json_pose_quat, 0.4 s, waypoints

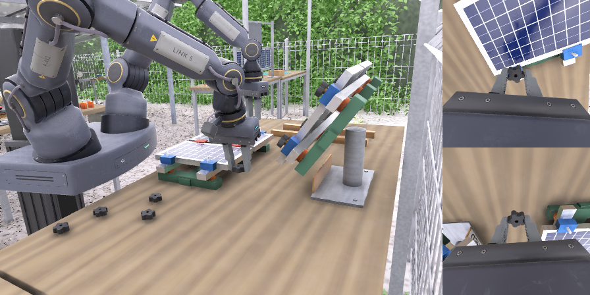R 512 -109 94, 6 25 -97, -98 22 0, 30. L 483 289 132, 1 0 -100, -76 65 -1, 31. Base. Camera 671 -834 362, -26 92 -29, 97 25 -5
{"right": {"position": [0.512, -0.109, 0.094], "rotation": [0.103, -0.619, 0.774, 0.082], "gripper": 0.030}, "left": {"position": [0.483, 0.289, 0.132], "rotation": [0.004, -0.416, 0.910, -0.002], "gripper": 0.031}, "base": [0.000, 0.000, 0.000]}

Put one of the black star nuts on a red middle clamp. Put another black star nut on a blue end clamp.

{"right": {"position": [0.487, -0.003, 0.117], "rotation": [0.102, -0.613, 0.779, 0.083], "gripper": 0.000}, "left": {"position": [0.401, 0.326, 0.155], "rotation": [0.003, -0.681, 0.733, -0.001], "gripper": 0.000}}
